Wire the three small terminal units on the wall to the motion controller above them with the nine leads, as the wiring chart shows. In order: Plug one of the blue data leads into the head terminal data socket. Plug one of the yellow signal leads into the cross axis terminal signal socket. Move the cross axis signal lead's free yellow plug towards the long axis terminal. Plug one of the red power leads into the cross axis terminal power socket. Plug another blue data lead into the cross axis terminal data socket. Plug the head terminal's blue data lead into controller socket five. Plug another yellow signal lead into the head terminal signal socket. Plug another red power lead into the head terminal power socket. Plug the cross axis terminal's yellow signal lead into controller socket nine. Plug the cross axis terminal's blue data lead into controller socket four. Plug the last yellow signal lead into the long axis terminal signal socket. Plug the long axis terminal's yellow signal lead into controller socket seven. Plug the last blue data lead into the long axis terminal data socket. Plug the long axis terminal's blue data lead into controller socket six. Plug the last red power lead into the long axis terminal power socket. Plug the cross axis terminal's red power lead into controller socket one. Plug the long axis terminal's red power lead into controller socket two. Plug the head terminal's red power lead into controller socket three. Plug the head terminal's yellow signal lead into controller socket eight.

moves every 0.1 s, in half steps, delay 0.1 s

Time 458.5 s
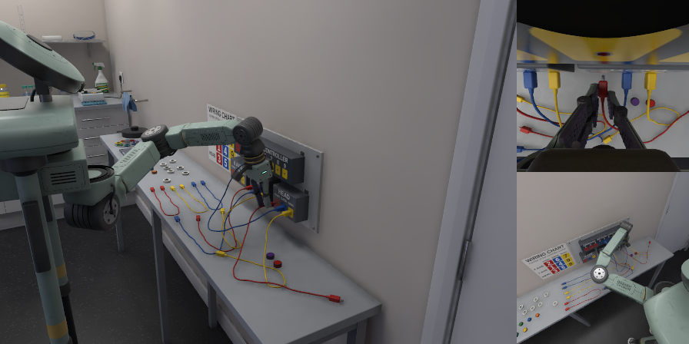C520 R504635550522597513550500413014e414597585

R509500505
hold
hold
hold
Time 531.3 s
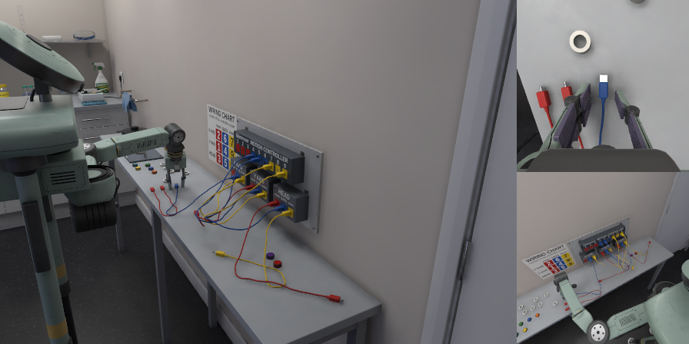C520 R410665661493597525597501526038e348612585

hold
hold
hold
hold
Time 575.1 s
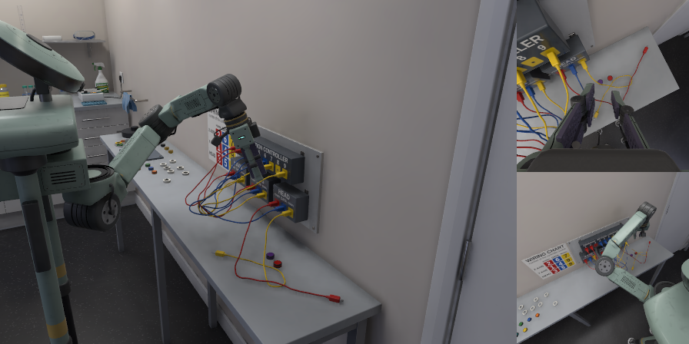C520 R500600517535593501503500400028e416579576

R593520408500520504500e613514433
R595518409500520504500
R592520409500520504500
R591524411502520505500
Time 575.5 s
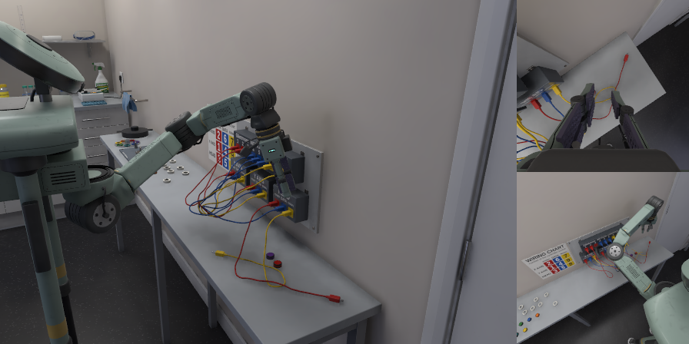C520 R519604498530595496489500401028e440581562

R590538413502520505500
R585554417501520503500
R572578433500518500500
R556594449500518500500
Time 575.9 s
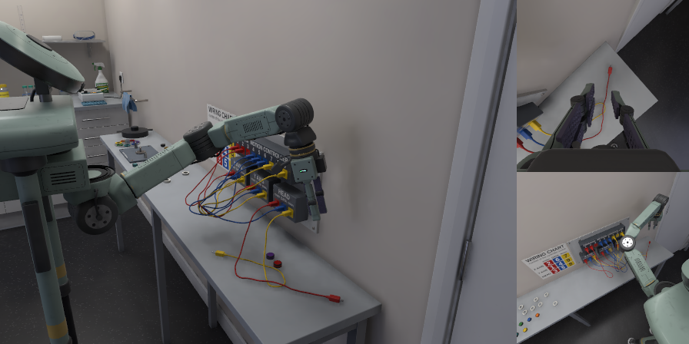C520 R536613480525597493475500403028e457584544

R537598466500516500500
R524592477499512497500
R514576487499510497500
R511564492500508500500
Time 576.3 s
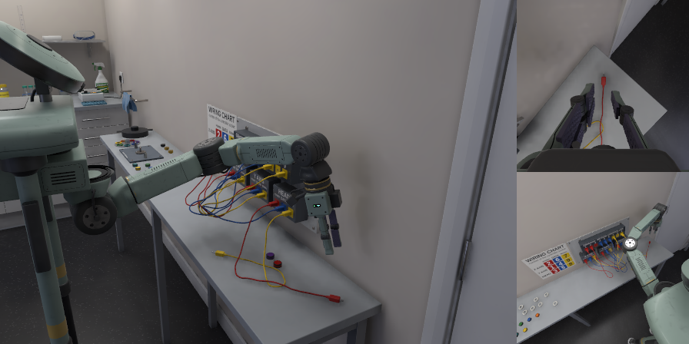C520 R543632473524597491466500406028e464594538

R508546493500506500500
R505530496
R503514499
R502504501
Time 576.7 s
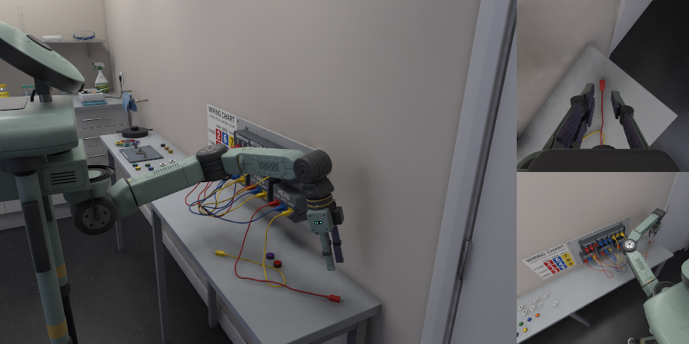C520 R545641472524597490462500407028e465599539

hold
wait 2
R500514500
R499530502
R499554502
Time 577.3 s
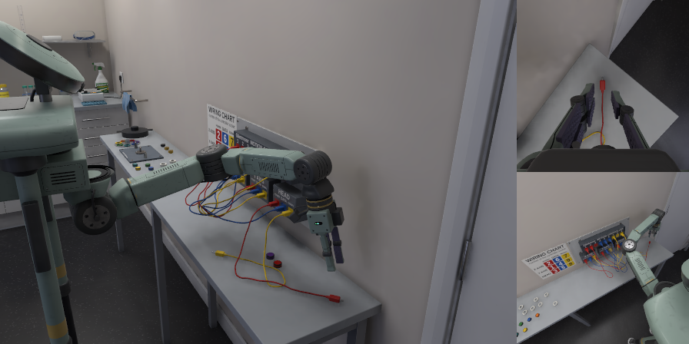C520 R545641472524597490462500407028e466600539

R499570502
R500574500
R500568500
R500554500
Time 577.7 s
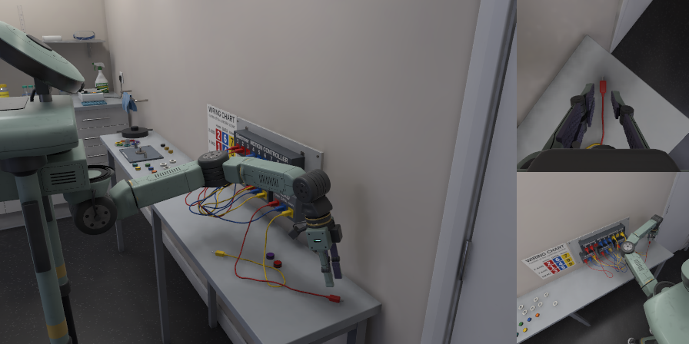C520 R545654472524597490462500407028e466606541

R497542501
R499528502
R500518500
R501508498
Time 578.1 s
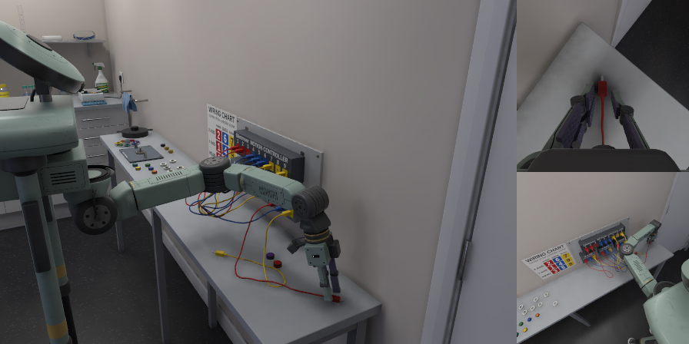C520 R544664472524597490462500407028e466610542

hold
R500502500
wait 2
R500502500498500499472
hold
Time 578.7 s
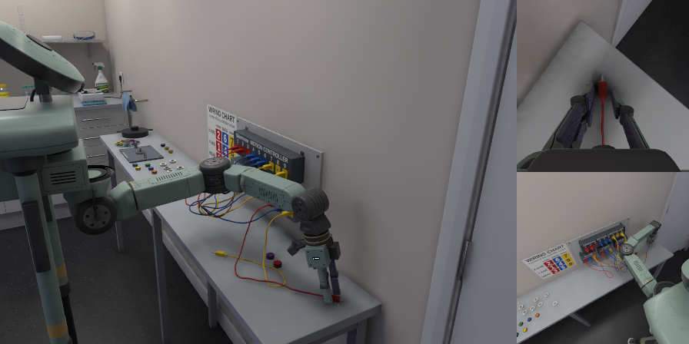C520 R545665472524597491462500407028e466611542

hold
hold
hold
hold
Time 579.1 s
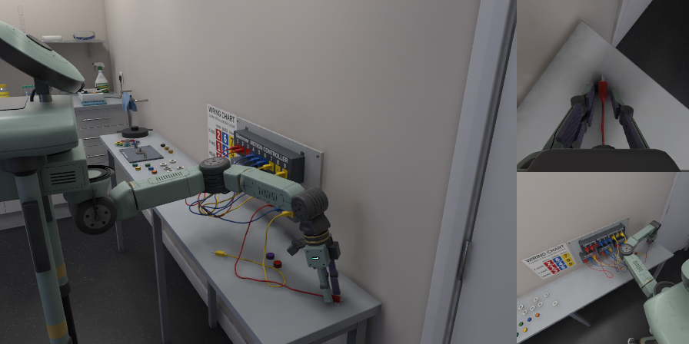C520 R545665473525596490462500407025e466611543

hold
hold
hold
hold
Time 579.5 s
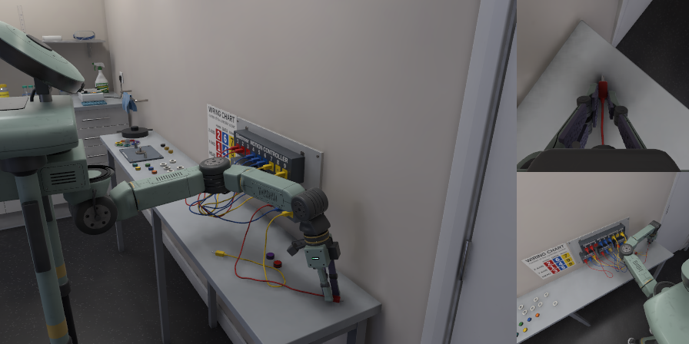C520 R545665472525596490462500407014e466611543

hold
hold
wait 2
R500482500
R498458499
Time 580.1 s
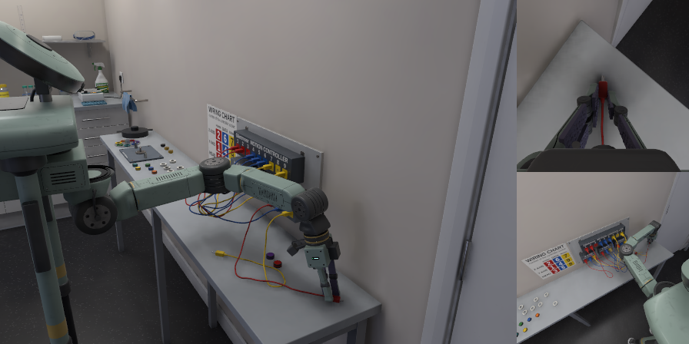C520 R545665472525596490462500407014e466611543

R488424500502496501500
R475400504501490503500
R459384507500484500500
R447380509498480499500
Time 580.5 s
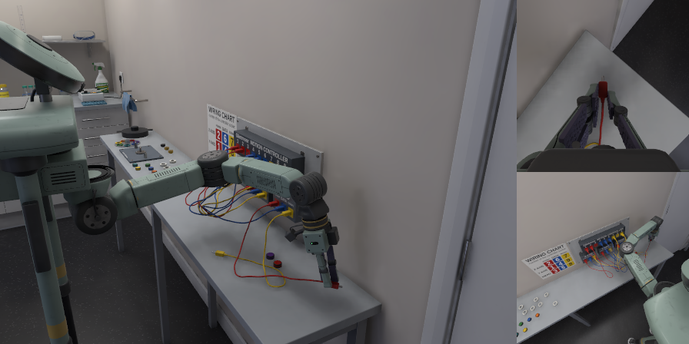C520 R542651473524597491465500406014e465604543

R435382514498478495500
R426390521499476490500e452442540
R419398530496476482500e446458555
R412404538496478475500e443478564
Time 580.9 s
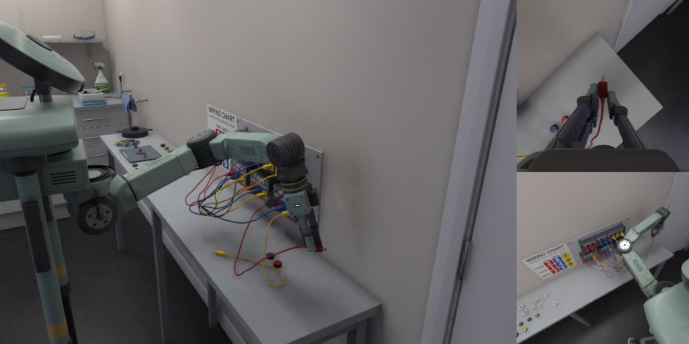C520 R529627475530595494480500402014e457590549

R406410548496478470500e429480573
R403420554498478467500e418474569
R401420557500478463500
R401422557500478463500
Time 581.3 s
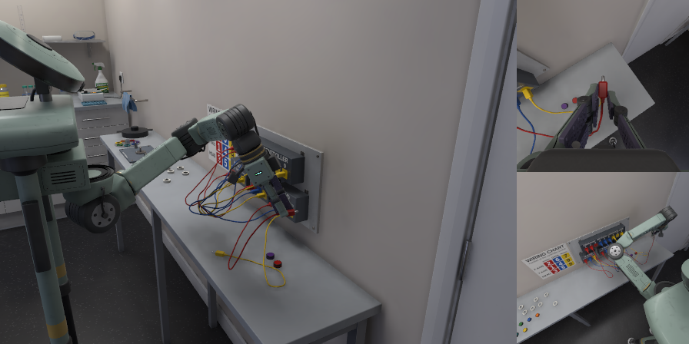C520 R510608484551586497496500400014e442585563

R404428556502476467500
R406432562503476470500
R409440573504478477500
R411448585503478483500e401498541
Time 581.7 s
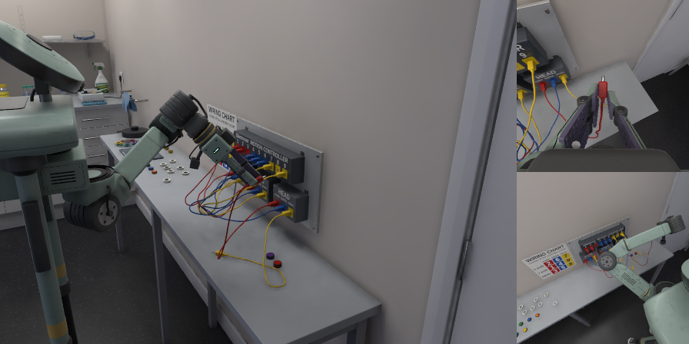C520 R490593496570571508512500401014e423579573

R420464597501478489500
R424476607501478498500e389524543
R431486615500480504500e368524536
R433490620500482509500e351522524
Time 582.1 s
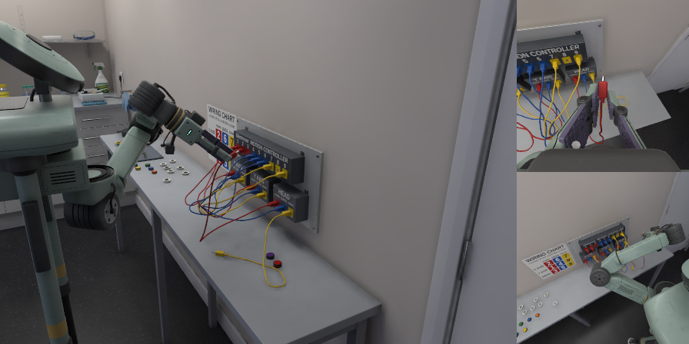C520 R473584515574564519526499403014e403582582

R438496623495482513500e351524513
R446504625492482518500e367526501
R464516626490484526500e389516490
R479530628487486532500e424512489
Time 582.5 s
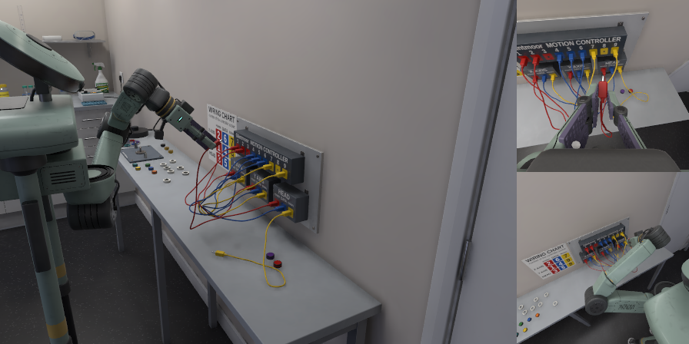C520 R460584540566571526537499407014e373587586

R498544623485488535500e464502491
R512558621482490540500e489488491
R526564618482490540500e517484498
R533566613482492536500
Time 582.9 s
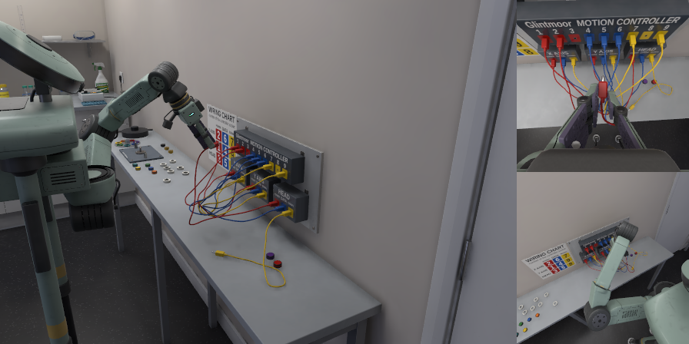C520 R459592566544587521545499411014e363588584

R544560593487494527500
R550550574493496517500
R556532552500498509500
R555518537
